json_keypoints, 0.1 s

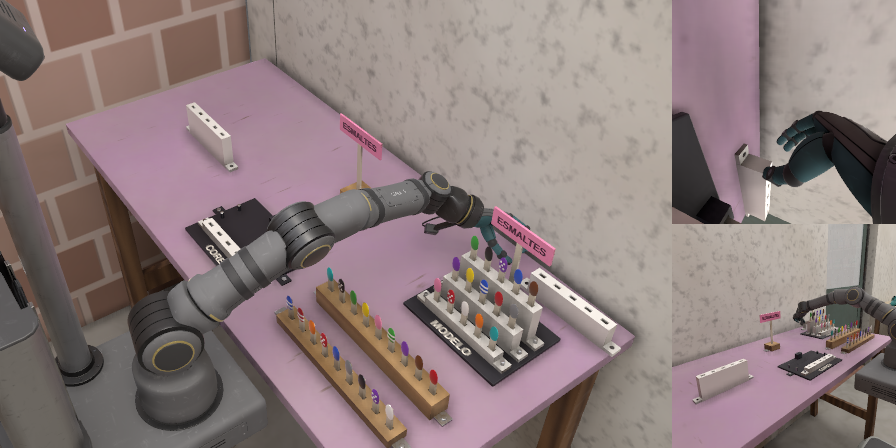R 721 -139 68, 10 -76 -64, 100 8 5, 34, tips 13 16 105, 18 62 106, 3 63 105. Base. Camera -173 -776 1046, 44 61 -66, 81 -59 0
{"arm": {"points": [709.3, -47.2, 145.0, 694.3, -140.8, 66.6, 748.1, -136.3, 69.6], "thumb": [12.6, 15.8, 104.8], "index": [17.7, 62.2, 105.6], "middle": [3.3, 62.8, 105.2]}, "base": [0.0, 0.0, 0.000]}

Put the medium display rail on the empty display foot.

{"arm": {"points": [716.1, -51.0, 136.2, 697.0, -147.8, 62.8, 751.3, -144.6, 64.6], "thumb": [12.6, 15.9, 104.8], "middle": [3.4, 62.3, 105.1]}, "base": [0.1, 0.0, 0.000]}
